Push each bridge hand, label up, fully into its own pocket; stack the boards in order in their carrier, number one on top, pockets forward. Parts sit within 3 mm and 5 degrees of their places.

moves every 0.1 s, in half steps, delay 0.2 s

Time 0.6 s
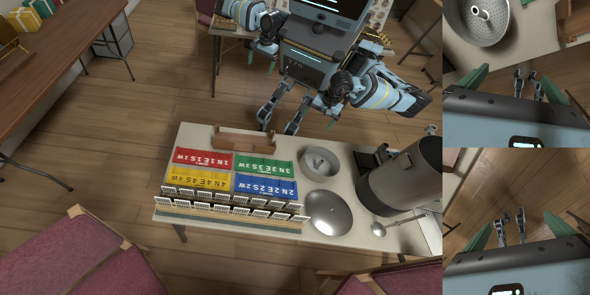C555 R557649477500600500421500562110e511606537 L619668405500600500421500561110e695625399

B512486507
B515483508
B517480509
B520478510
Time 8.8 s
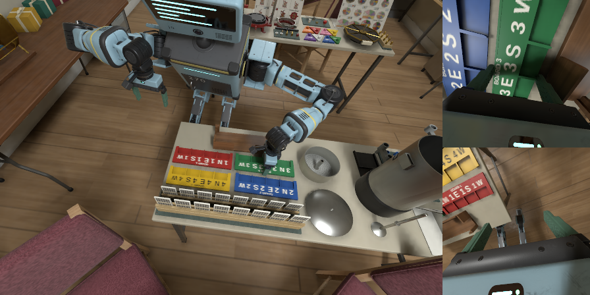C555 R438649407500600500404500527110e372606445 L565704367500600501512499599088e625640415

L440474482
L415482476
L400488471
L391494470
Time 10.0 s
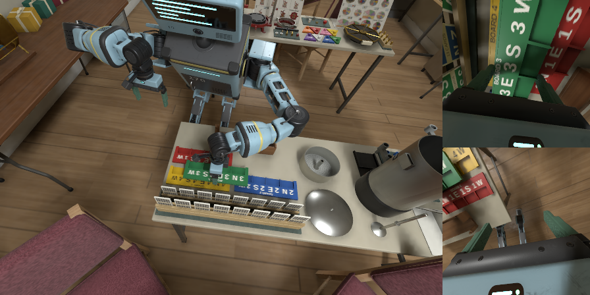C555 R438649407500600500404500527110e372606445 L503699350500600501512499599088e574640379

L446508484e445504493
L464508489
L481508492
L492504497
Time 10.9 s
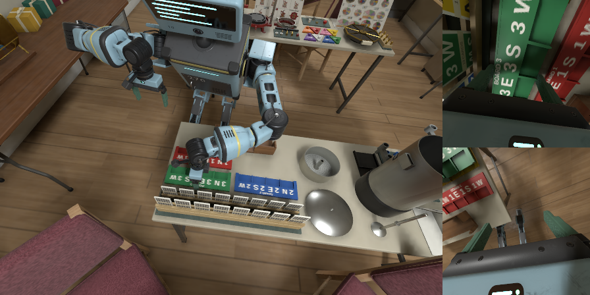C555 R438649407500600500404500527110e372606445 L489701346500600500512500599088e560641377

hold
L499502497
L499506497501500498500
L498510499
L499510502
L500508500
L501506498
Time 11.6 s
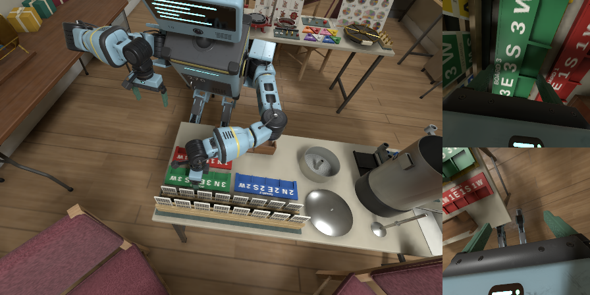C555 R438649407500600500404500527110e372606445 L489703346501600501512499599088e559642377

L500504500
L500502500500500500510
hold
hold
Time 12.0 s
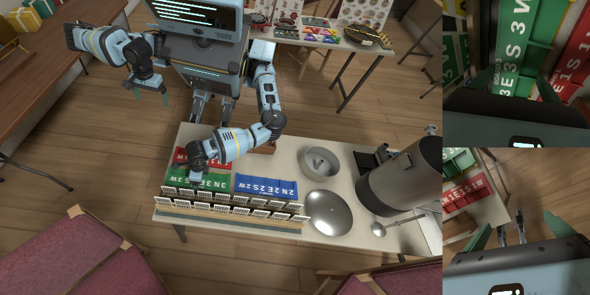C555 R438649407500600500404500527110e372606445 L489704346500600501512499599088e559643377

hold
hold
hold
L500480500
L499460502499498502500
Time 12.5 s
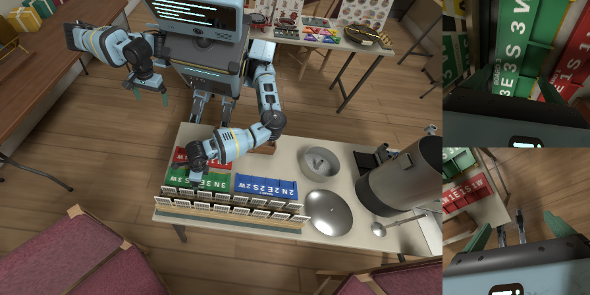C555 R438649407500600500404500527110e372606445 L489704346501600501512499599098e559643377

L497456501491482511500
L494466501481466521500
L494472498476454530500
L492474497473446535464e558496509
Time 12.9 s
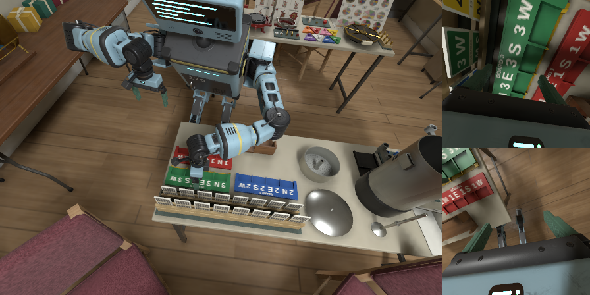C555 R438649407500600500404500527110e372606445 L488696346493599493498507600098e564640377

L492478497472444536500
L491480496472444536500
L489484495472444536500
L490486493472444536500
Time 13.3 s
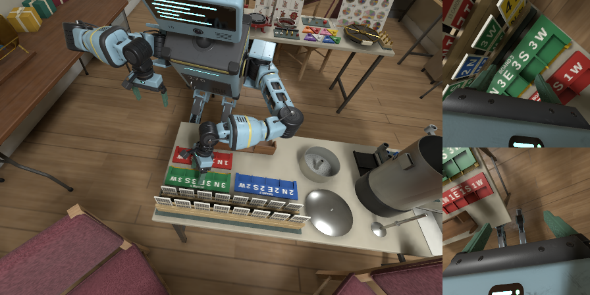C555 R438649407500600500404500527110e372606445 L486691345476590465454521586068e576641379

L489488491472444536500
L489492488472444536500
L486496484472444536500e466538497
L488500478473446535500e457538496
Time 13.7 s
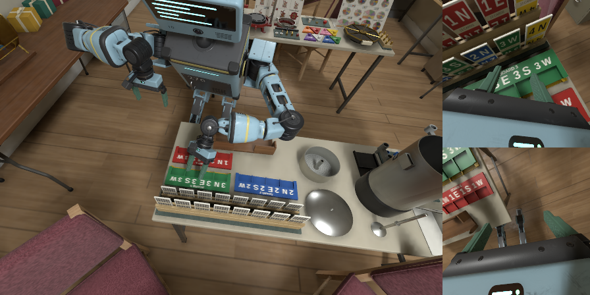C555 R438649407500600500404500527110e372606445 L484688343475572436418519554062e575648380

L489508474476454530500e453540498
L491516473479462525500e458540502
L495516478486474517500
L498516484492484509500
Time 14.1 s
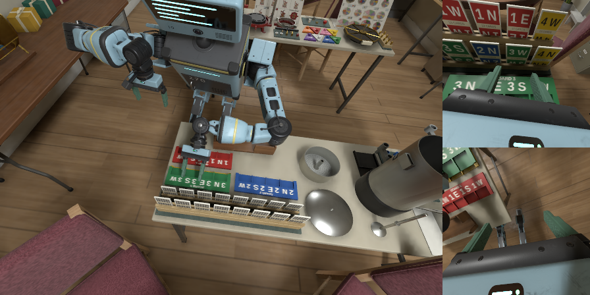C555 R438649407500600500404500527110e372606445 L481690338487554417402504519062e566656380

L498508492495492504500
L499504497
hold
hold
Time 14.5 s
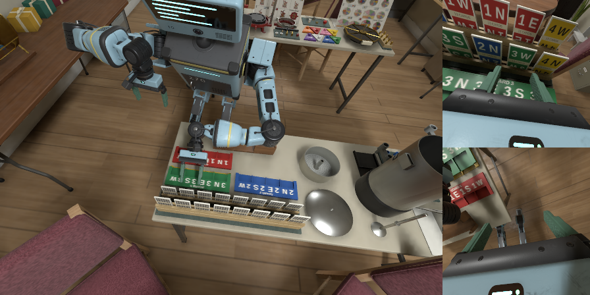C555 R438649407500600500404500527110e372606445 L481692336491550414401500511062e563659380

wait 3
L503500499
L513500499 B501497498
L523500498500498500500 B502494496
L530500498 B502491495
L536500500500498500500 B502488494
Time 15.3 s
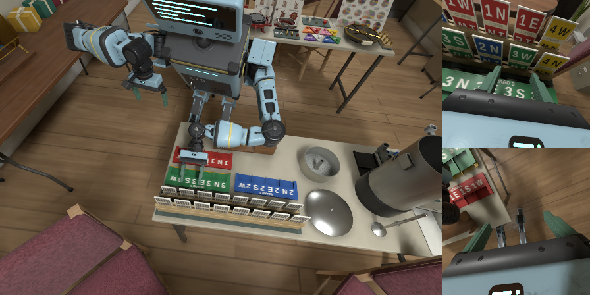C555 R437649407500600500404500527110e371606445 L482692336490550414401501511062e564659380

L542498498500496500500e537492505 B503487493
L542500498e537490505 B503487492
L537502498500498500500 B503488493
L534500498 B503490494
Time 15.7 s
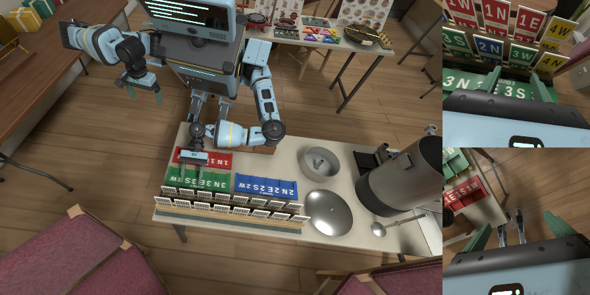C555 R430649408500600500404500529110e364606448 L481691336490550414401500511062e564658380

L527498499500498500500 B502493496
L516500498 B501496497
hold
L502500501
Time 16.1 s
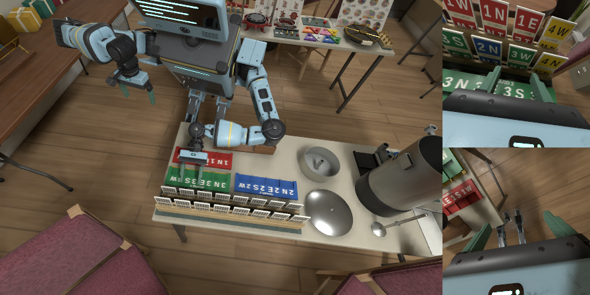C555 R424649410500600500405500531110e360606450 L481692336490550414401501512062e564658380

hold
hold
hold
L495510482
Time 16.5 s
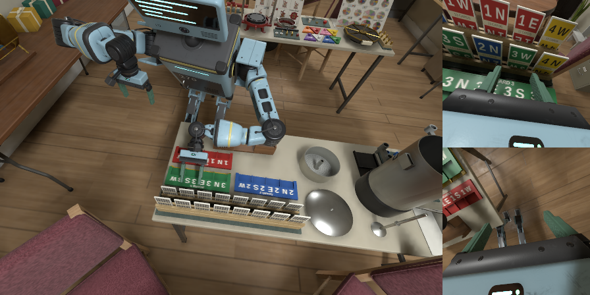C555 R424649410500600500405500531110e360606450 L481692336490550414401500512062e564658380

L492522464
L493524460
L494520465
L496514476500498500500
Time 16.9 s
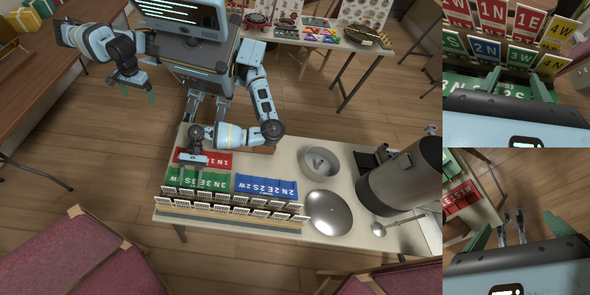C555 R424649410500600500405500531110e360606450 L480695331490550414401501512062e562660380

L498508484
hold
L499502497
hold
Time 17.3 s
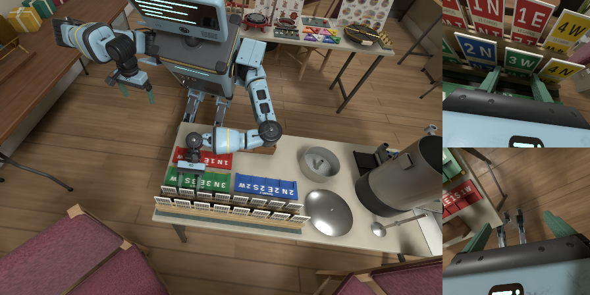C555 R424649410500600500405500531110e360606450 L479697326491550414401501511062e561660380

L500500500500500500486
hold
hold
hold
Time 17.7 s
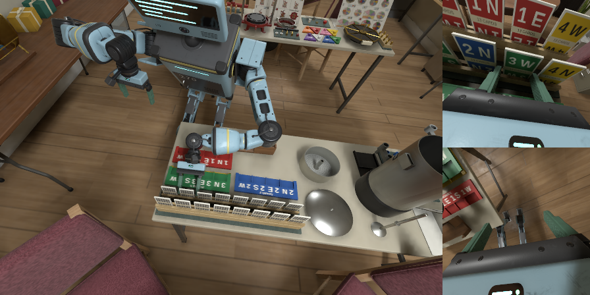C555 R424649410500600500405500531110e360606450 L479698326491550414401501511056e561661380

L500498500
L500490500e502488497
L500480500
L500468500
L500458504502500501500
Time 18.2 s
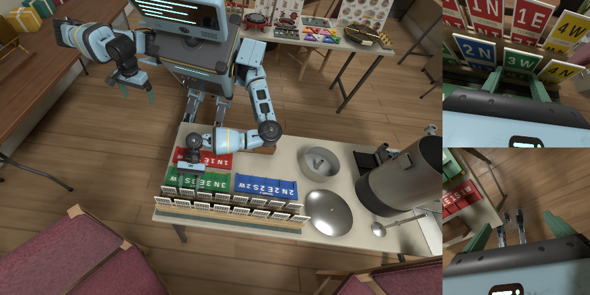C555 R424649410500600500405500531110e360606450 L479696326491550414401501511056e561659380

L502458523510500499500
L504470541520500499500
L505482551537500495500e502470494
L503492554552500493500e491468492
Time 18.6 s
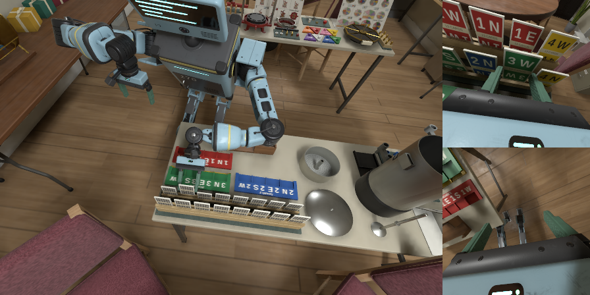C555 R424649410500600500405500531110e360606450 L479688329491555417401500511056e562655379

L500500555559500493500e485476493
L500506552559500493500e483484494
L496508550562500493500
L493508548562500493500
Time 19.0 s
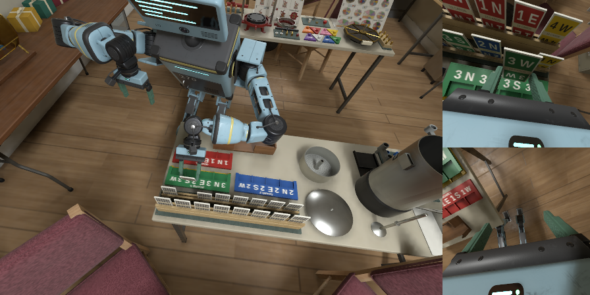C555 R424649410500600500405500531110e360606450 L480686341494582443401500511056e560649377

L491510547561500494500
L491514547559500493500
L492518542554500494500e466492494
L493520533547500494500e472490496
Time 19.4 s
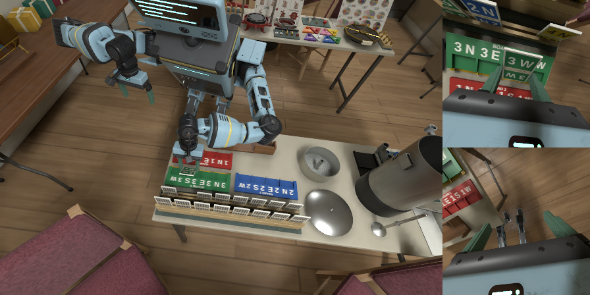C555 R424649410500600500405500531110e360606450 L479689352499599486401500511056e552650376

L496520524535500497500e479502499
L497522519523500498500e488504500
L499512509510500499500e496498500
hold
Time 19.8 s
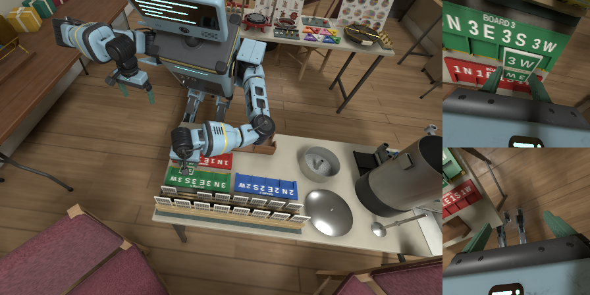C555 R424649410500600500405500531110e360606450 L477693359502598518401500512056e548649376

L500500500
L500502500500498500500
hold
hold
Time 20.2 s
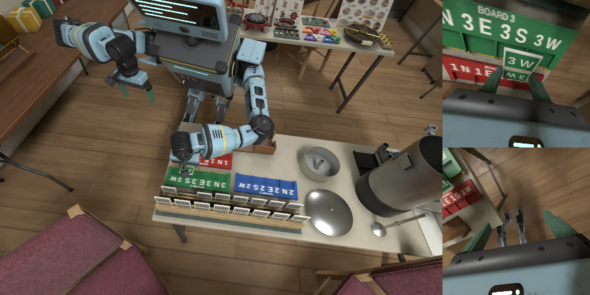C555 R424649410500600500405500531110e360606450 L477694359503598521401500511056e548649376

hold
L476508537518500498500e475500498
L455518573537500495500e451504499
L454524575544500495500e447520504
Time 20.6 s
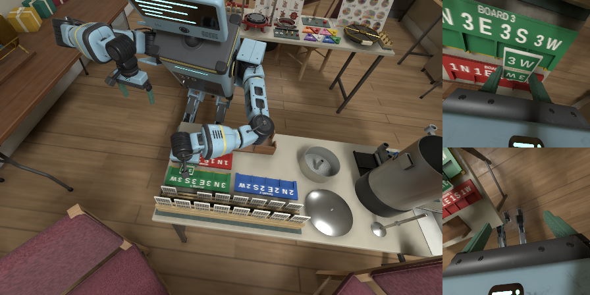C555 R424649410500600500405500531110e360606450 L475695363503596526401500510056e545649376

L469524556547500494500e452522507
L482520520541500496500e455510507
L491510485530500498500e453502506
L495506463517500499500
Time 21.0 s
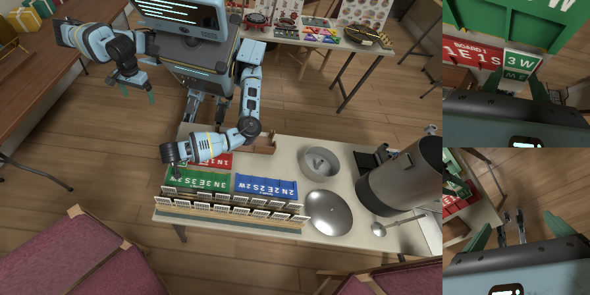C555 R424649410500600500405500531110e360606450 L468700374507583556401501511056e534652377

L495504456507500500500
L495502456
L496502462
L497502475
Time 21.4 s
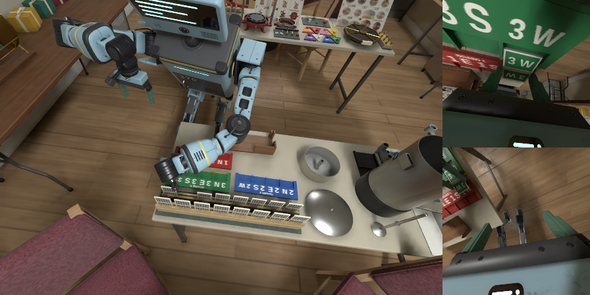C555 R424649410500600500405500531110e360606450 L467700365507577563401500511056e524652378

L499502487
hold
L500502500500500500510
L500502500500500500506
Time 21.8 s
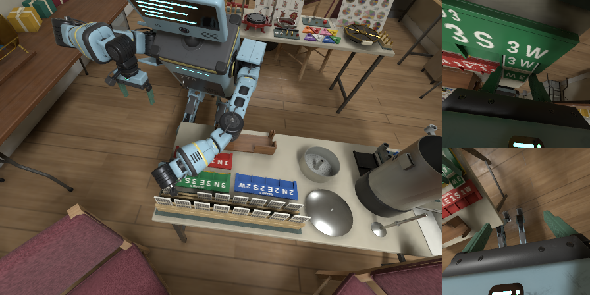C555 R424649410500600500405500531110e360606450 L466701362507578563401500511056e519651379

hold
hold
L501500503
L501498513490500501500
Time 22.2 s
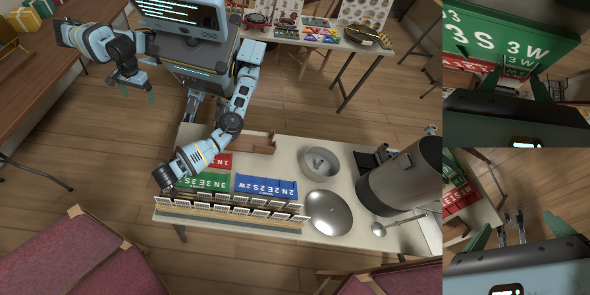C555 R424649410500600500405500531110e360606450 L466701362507578563401500511062e519651379

L502496523477500502500
L504494527473498501472
L504496534472498503500
L504504545466500504500e560490491
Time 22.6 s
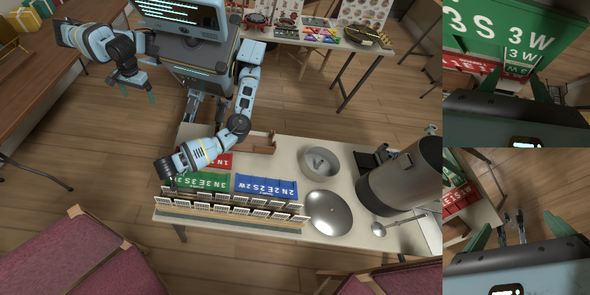C555 R424649410500600500405500531110e360606450 L467700365506584553401501511061e527651377

L505508551463500505500e557486494
L503512535466500504500
L501516513467500503500
L498512484472502503500
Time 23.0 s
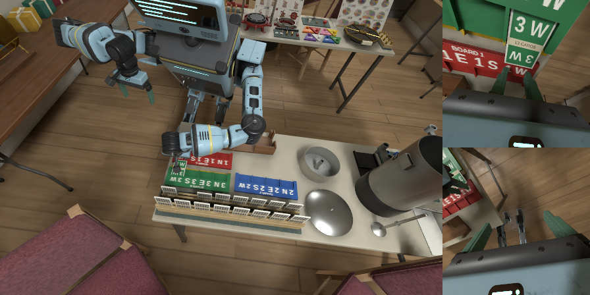C555 R424649410500600500405500531110e360606450 L468702375503596527400501510034e542648375

L496506462479502503500
L496502452484500502500
L494502453487500501500
L496500466492500502500
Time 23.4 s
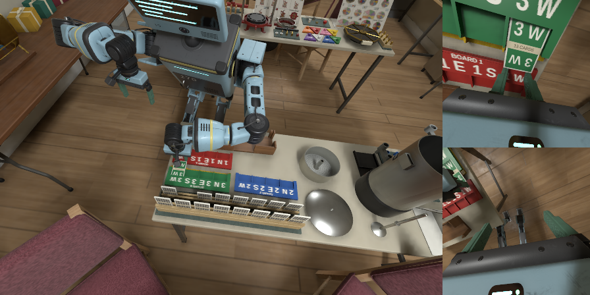C555 R424649410500600500405500531110e360606450 L467704368501600509401501510034e543647375

L498500482
L499500490
L499500494
hold
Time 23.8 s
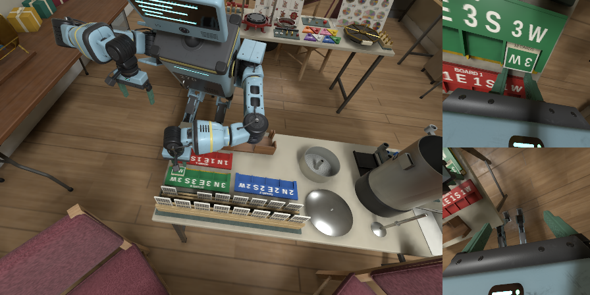C555 R424649410500600500405500531110e360606450 L466704363501600506401500510034e542646375

hold
hold
L506484502493500500500
L514466500484500502500e523472498
L528456490472500503500e542460498
